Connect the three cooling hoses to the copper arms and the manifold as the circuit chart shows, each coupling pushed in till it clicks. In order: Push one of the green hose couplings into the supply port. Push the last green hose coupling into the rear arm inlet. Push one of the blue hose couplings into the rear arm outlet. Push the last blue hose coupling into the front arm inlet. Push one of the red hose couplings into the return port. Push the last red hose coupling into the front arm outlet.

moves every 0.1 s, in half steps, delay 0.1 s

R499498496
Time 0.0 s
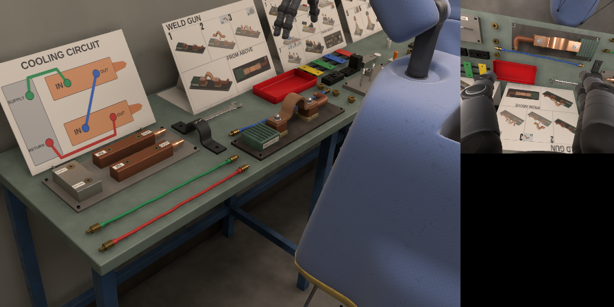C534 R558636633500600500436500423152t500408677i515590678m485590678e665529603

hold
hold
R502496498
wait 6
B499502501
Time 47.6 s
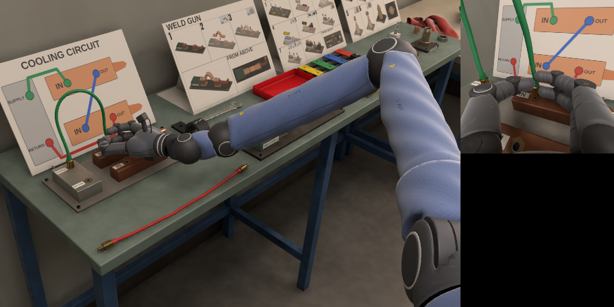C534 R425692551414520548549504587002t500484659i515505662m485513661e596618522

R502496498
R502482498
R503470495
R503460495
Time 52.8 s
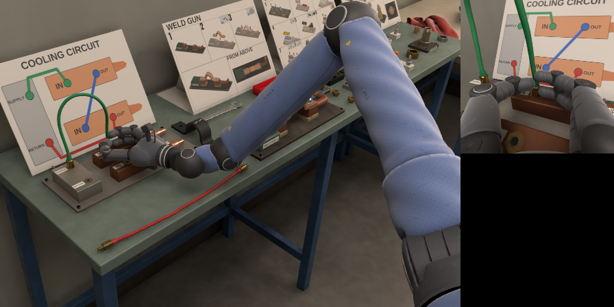C534 R425693551413508549549501587002t500484659i515505661m485513661e569597517

Re466496492
hold
hold
R503514504
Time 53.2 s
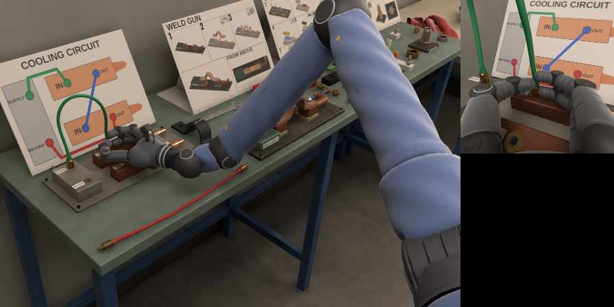C534 R425693550413508549549497587002t500484659i515505661m485513661e562592514

R502504500503502495500e476486490
R502494498t500518489i500485490e462468481
R502492498t500512493i500493493m500491494e469478486
R502492498502500500500t500500497i500508497m500502497e485496495
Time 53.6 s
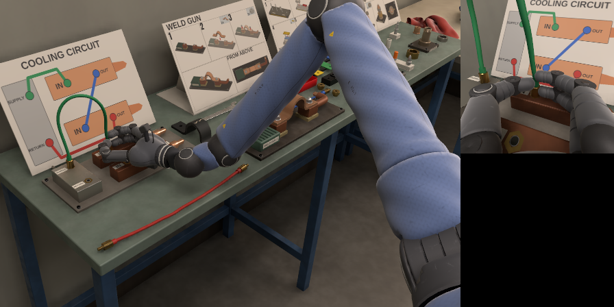C534 R425693550414509549549495587002t500484659i515505661m485513661e558588512

Rt500491501i500517499m500510499
Rt500489501i500517499m500512499
R502494498t500489502i500514500m500510501
Rt500496499i500506500m500504500
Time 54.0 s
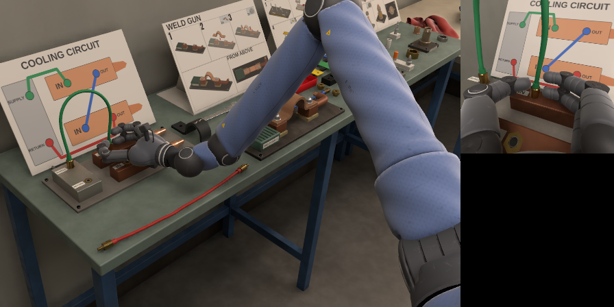C534 R425693550414509549549495587023t500476659i515521660m485522659e557586511

Rt500500499i500501500
hold
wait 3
R522488486
R544480473
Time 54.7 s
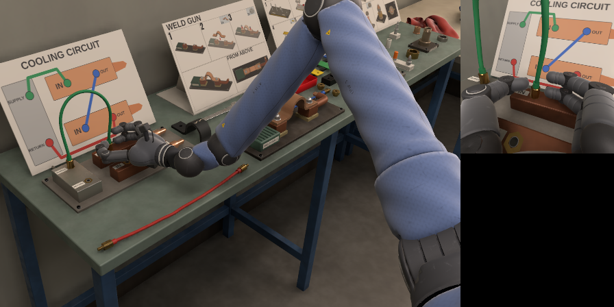C534 R425693550414509550549495587027t500474658i515524660m485524660e556586511

R562470464e523470494
R575464455e524464489
R588460447e532456488
R598460447494500501500e535452483
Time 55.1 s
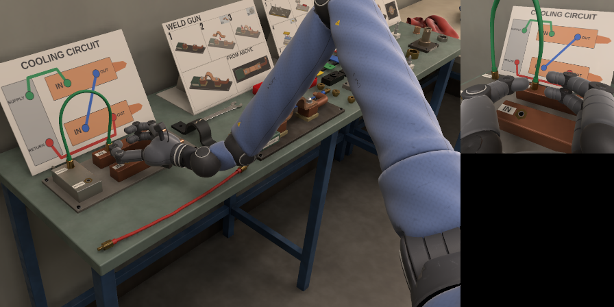C534 R437688543414510549549495587027t500474658i515524660m485524660e562578508

R595464466472500505500e535430469
R587470486451500509500e532416455
R568480505441502509500e523418451
R546490520438504508500e514432455
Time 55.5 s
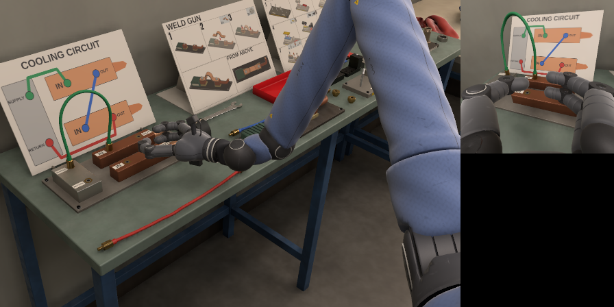C534 R457681536413516546549513586027t500474659i515524660m485524659e569561501

R533496526440506505500e511446463
R534496528438508504500e510452466
R534492530433512502500e512454465
R536494530431514501500e514462469
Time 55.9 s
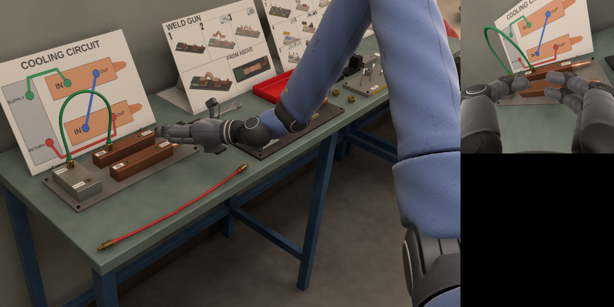C534 R466681541413532538550553569027t500474658i515524660m485524659e573548492

R537494532428518497500e516470475
R537494534426522496500e517476481
R537494536426526494500e518484488
R540496537425532492500e519492492
